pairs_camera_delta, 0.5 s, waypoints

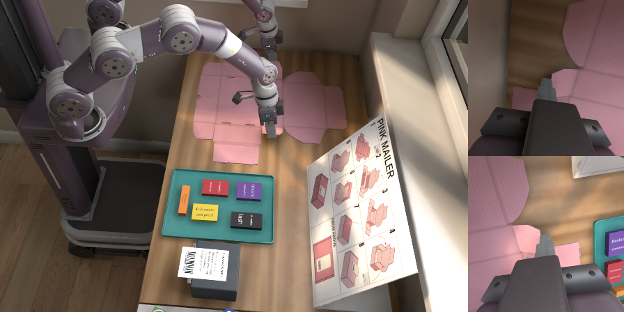R 115 -70 1278, 17 71 68, -5 70 -71, 0. L 138 -355 1492, 20 48 86, -7 88 -47, 0. Base. Camera 1766, 4 -60 -80

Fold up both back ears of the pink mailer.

R: position x=+6 y=-59 z=+26 rotation rx=+8.8 ry=+0.4 rz=+0.2 grip=+1 | L: position x=-2 y=+41 z=-49 rotation rx=-8.7 ry=-0.6 rz=+0.1 | base forward=+0 left=+0 turn_left=+0.0
